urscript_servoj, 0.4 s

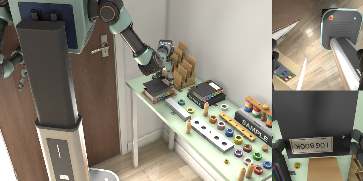R joints -1 32 82 31 -80 -45, 414 -452 86, 4 -2 -100, 75 66 2, 106, tips 0 -62 146, 12 61 147, -12 61 147. L joints -53 1 136 0 -83 90, 140 242 139, -1 1 -100, -2 -100 -1, 126, tips 0 75 145, 12 -74 147, -12 -74 147. Torso joints 911. Base. Camera -1242 -590 1206, 80 15 -58, 17 -98 -2
servoj([-0.0090, 0.5570, 1.4242, 0.5462, -1.3975, -0.7939]) # right
rq_move(41) # right
set_thumb([0.000, -0.062, 0.146]) # right
set_index([0.012, 0.061, 0.147]) # right
set_middle([-0.012, 0.061, 0.147]) # right
servoj([-0.9275, 0.0233, 2.3674, 0.0046, -1.4455, 1.5674]) # left
rq_move(0) # left
set_thumb([0.000, 0.075, 0.145]) # left
set_index([0.012, -0.074, 0.147]) # left
set_middle([-0.012, -0.074, 0.147]) # left
set_torso([0.911])
set_base([0.000, 0.000, 0.0000])

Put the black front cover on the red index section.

servoj([0.0054, 0.5324, 1.3727, 0.5268, -1.3714, -0.8176]) # right
rq_move(70) # right
set_thumb([0.000, -0.050, 0.148]) # right
set_index([0.012, 0.051, 0.149]) # right
set_middle([-0.012, 0.052, 0.149]) # right
